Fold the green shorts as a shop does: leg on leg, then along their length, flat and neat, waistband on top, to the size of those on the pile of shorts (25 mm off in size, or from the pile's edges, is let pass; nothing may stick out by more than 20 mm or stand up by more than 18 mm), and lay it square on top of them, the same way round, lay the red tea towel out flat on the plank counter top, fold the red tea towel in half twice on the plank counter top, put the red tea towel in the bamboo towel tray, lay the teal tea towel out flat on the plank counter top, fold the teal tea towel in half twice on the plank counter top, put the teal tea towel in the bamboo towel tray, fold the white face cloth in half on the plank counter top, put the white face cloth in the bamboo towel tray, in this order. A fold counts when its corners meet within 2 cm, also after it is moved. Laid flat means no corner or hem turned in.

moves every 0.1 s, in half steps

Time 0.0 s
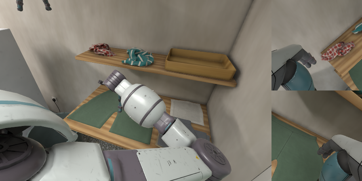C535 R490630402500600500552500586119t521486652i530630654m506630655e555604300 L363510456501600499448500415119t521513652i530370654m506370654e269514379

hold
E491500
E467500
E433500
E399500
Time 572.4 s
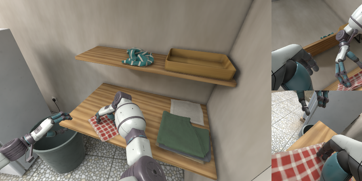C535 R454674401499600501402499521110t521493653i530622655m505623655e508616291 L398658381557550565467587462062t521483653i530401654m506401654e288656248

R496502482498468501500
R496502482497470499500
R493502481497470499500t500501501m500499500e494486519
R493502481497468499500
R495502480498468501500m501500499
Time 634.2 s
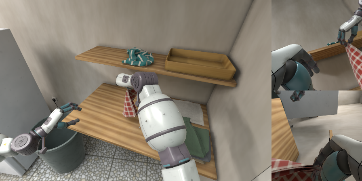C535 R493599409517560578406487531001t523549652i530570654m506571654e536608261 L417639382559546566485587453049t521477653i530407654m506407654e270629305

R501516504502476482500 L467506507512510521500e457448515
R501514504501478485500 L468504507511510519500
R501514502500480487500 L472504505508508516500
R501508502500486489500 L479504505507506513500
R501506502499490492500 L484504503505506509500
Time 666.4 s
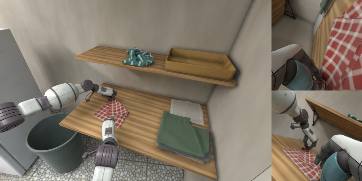C535 R466658372497582557496442582044t522526653i529590655m506591654e461667214 L454670467519582554402519505000t521451652i530432655m506433653e350613353

Lt500505501i500496500m500495502
Lt500506501i500495500m500495501
hold
L500498500m500498500
Lt500504500i500497500m500496500
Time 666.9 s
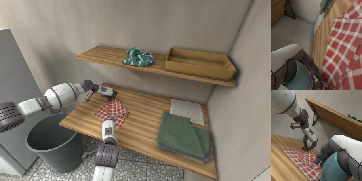C535 R466658372497582557496442582044t522526653i529590655m506591654e461667214 L454670467519582554402519505009t521456653i530427654m506428654e350613353

L500498500t500502500i500499500m500498500
L500498500t500505500i500496500m500496500
L500494500t500502500i500498500m500498500
L498490501t500504500i500495500m500495500
L497486499t500501500i500498500m500498500
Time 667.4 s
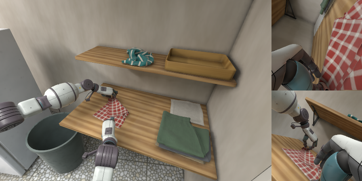C535 R466658372497582557496442582044t522526653i529590655m506591654e461667214 L454668467519582555402519505018t521461653i530423654m506423654e350613353

L497478497t500504500i500496500m500496500
L496470495t500502500i500498500m500499500
L498470494t500505500i500495500m500496500
L498478494t500507500i500493500m500493500
hold
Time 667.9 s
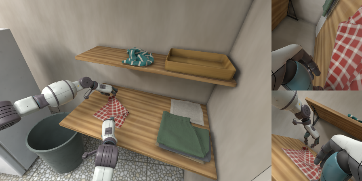C535 R466658372497582558496442582044t522526653i529590655m506591654e461667214 L453662466519582555402519505028t521466653i530418654m506418654e346612354

L498496501
hold
hold
R500500506498500501500e512500509 L498496494497496497500
R503500514496500499500t500501500i500499500m500498500e525496517 L494490489494494494500i500501500m500501500
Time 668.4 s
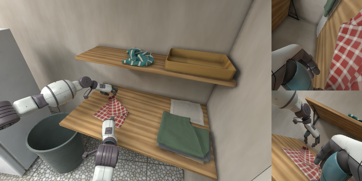C535 R466658373497582557496443582043t522526653i529590655m506591654e462667214 L452661465519582554402521503037t521471653i530413654m506413654e345613354

R507500525494502500500t500503500i500498500m500499500e539492527 L490486482490490491500
R507498532494502500500t500501500i500499500e546490535 L488480479487486488500t501500500
R509502537491500499500t500502500i500499500m500499500e537492546 L484486472485482486500
R510500541489500500500t500505499i500497499m500498499e519494555 L481484469484480484500t500499500
R511498545489502500500t499500500i501500500m499500500 L481482469483480483500t500497500i500501500
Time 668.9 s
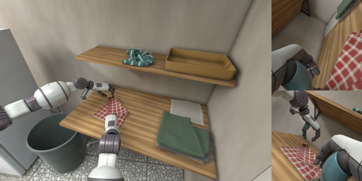C535 R469658382498586550497449586037t522530653i529587654m506588654e471665225 L449657458521586546406531485036t521470653i530414654m506414654e335617351

R510500545491502499500t500503500i500498500m500499500 L480490467483480483500t500499500i500500501
R510502547491502499500t500499501i500501501 L484498465482480485500
R512502547489500500500t500502500i500499500e531484559 L486500465483478487500
R512502547489500500500t500499500m500499500e549476555 L486502465484476491500i500501499
R515506548491502499500i500499500m500499500e540478554 L485510463483476493500e494546458
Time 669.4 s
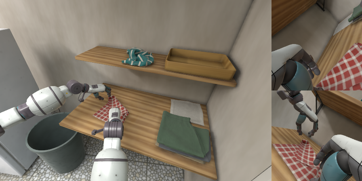C535 R472659394499591542497458591036t522530653i530586654m506587654e476661240 L444656449523590537416537462035t521469653i530415655m506414654e327625343

R513508549491502499500 L485510463483474493500e512558449
R512514547491502499500 L484518461483474493500e525566438
R511514549491500499500 L483522464483474495500e534566433
R513516549491500499500m500499500 L485524463483474495500e541564430
R512516547492502501500 L487528464486476496500e551562429
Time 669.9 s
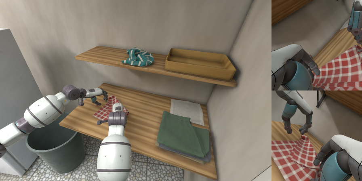C535 R475662405499594535498465594036t521530653i530586655m506587654e479656254 L440661440522593528428535440035t521470653i530415654m506414654e333641328

R510514541494502500500 L489528468488478496500e562558428
R507510532496500499500e509484533 L491524475490484497500e559544439
R505508521496500499500e520484521 L493520481492488501500e547530454
R504504511e517490511 L497510491496494501500e527514476
R501502504
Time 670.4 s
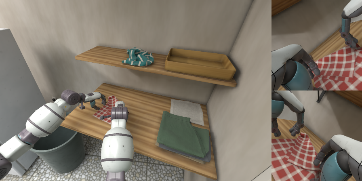C535 R477665412499595531498469595036t521530653i530586655m506586654e482652262 L438666434521595523437531428035t521470653i530415654m506414654e345651315

hold
hold
hold
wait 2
L502500499
hold
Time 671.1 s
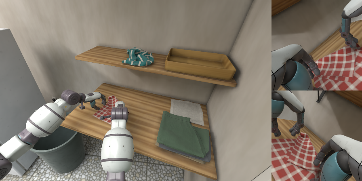C535 R477665412499595531498469595036t521530653i530586655m506586654e482653262 L438666434520595523437531429035t521470653i530415654m506414654e345651314

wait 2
R499504498 L500504500
R499508498 L500508500
R497514499 L499512498
R497516499 L499516498
R495520498 L499520496
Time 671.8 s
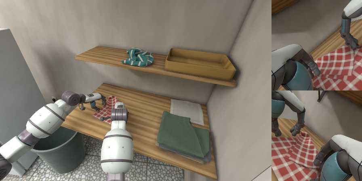C535 R476668412499595531498469595036t521530653i530586655m506586654e481653261 L438668433520595523437531429035t521470653i530415654m506414654e345652314

R496522499 L501522496
R496520499 L501522496
R498518501 L499520498
R500516500 L500516500
R500512500 L500510500
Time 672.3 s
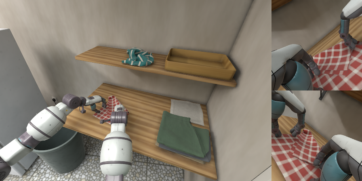C535 R476672412499595531498469595035t521530653i530586655m506586654e480654260 L438673433520595523437531429035t521470653i530415654m506414654e345653312

hold
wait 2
L501502502t500501500
hold
R499506498 L499502498
R497506492 L497502491
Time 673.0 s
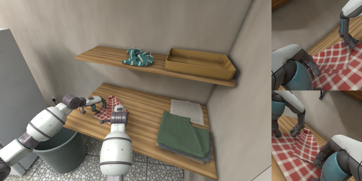C535 R476673411499595531498469595034t521532653i530586655m506586654e480654259 L438674432520595523437531429034t521469653i530415654m506414654e345653311

R495506485 L493502481
R492504477t500497501 L491500474
R491504469t500496501 L488500466t500502501e481514475
R490504465t500495501 L486500460
R489504463t500494501 L487502456
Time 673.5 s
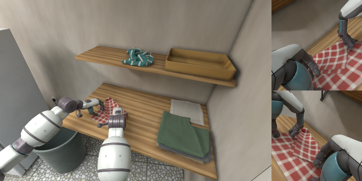C535 R473673405500595531498469595033t521533653i530586655m506586654e480656254 L435674424520595523437531429034t521469653i530415654m506414654e341656306

R489504462 L487502456
R491504461t500493501 L487502456t500502500
R491506461t501494501 L485502458
R489506462t501494501 L485502458t500503500e494516458
R489506462t501494501 L485502457
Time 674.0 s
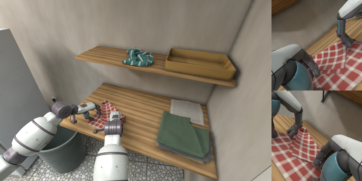C535 R470673395500595531498469595034t521531653i530586655m506586654e479659245 L431674413521595523437531429035t521470653i530415654m506414654e338661295

R489506462t501493501 L487502456
R489506462 L487502456
R489506462 L487502458
R489506462 L487502458
R490506465 L488502460
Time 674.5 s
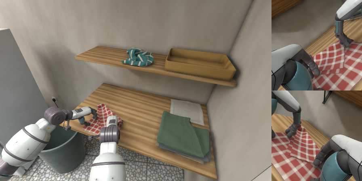C535 R468673387500595531498469595035t521531653i530586655m506586654e478661236 L428674402521595523437531429035t521470653i530415654m506414654e335664285

R491506467 L489502462
R493506473 L489502470
R495506479 L492502477
R497506486 L495502487
Rt500494501
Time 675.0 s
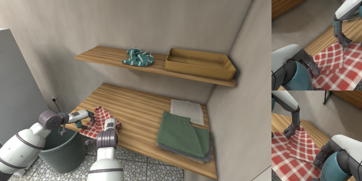C535 R466672380500595531498469595035t522530653i530586655m506586654e478662231 L425674395521595523437531429035t521470653i530415654m506414654e333665278

R499506498 Lt501502500
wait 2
Lt501501501
R499506498 L500502500
R499506496 L501502496
R498506494 L500502494
R499506490 L499502490
